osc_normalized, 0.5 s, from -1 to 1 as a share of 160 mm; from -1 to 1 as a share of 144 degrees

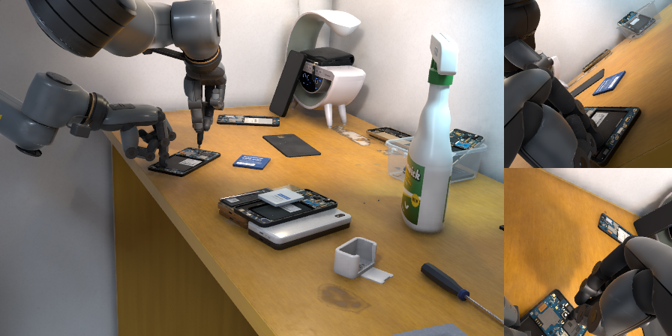R 554 -142 63, 0 0 -100, 78 62 0, 0, tips 17 38 122, 24 53 124, 6 55 124, -14 43 56. L 464 -154 16, 46 -13 -88, -85 23 -48, 0, tips 23 -44 81, 23 -41 121, 6 -44 75, -13 -40 67. Base. Camera -174 -1048 377, 65 68 -32, 73 -68 4

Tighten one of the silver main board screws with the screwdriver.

[0.010, -0.017, 0.000, 0.004, 0.000, -0.271, 1.00, 0.000, 0.000, 0.000, 0.000, 0.000, 0.000, 0.000, 0.000, 0.000, 0.000, 0.000, 0.000, 0.000, 0.000, 0.000, 0.000, 0.000, 0.000, 1.00, 0.000, 0.000, 0.000, 0.000, 0.000, 0.000, 0.000, 0.000, 0.000, 0.000, 0.000, 0.000, 0.000, 0.000, 0.000]
